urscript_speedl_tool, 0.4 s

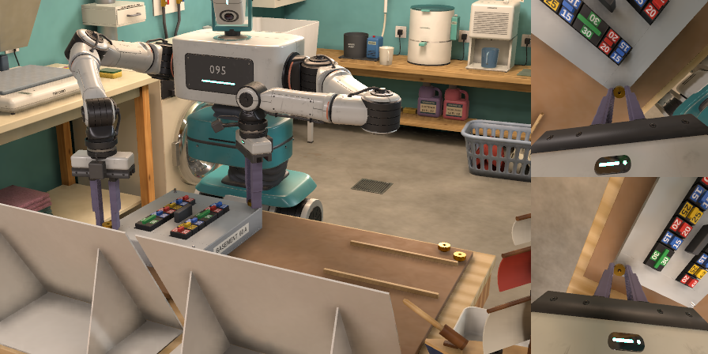R -359 663 1532, 0 100 0, 99 0 -14, 25. L -31 662 1665, 0 100 0, -34 0 94, 25. Base. Camera 749, 0 34 94, 100 1 0

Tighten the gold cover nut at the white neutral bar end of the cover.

speedl(in_tool([0.000, 0.001, 0.002, 0.00, 0.00, 2.19]), a=5) # right
rq_move(255) # right
speedl(in_tool([0.001, -0.003, 0.000, -0.01, 0.01, 2.20]), a=5) # left
rq_move(255) # left
set_base([0.000, 0.000, 0.000])
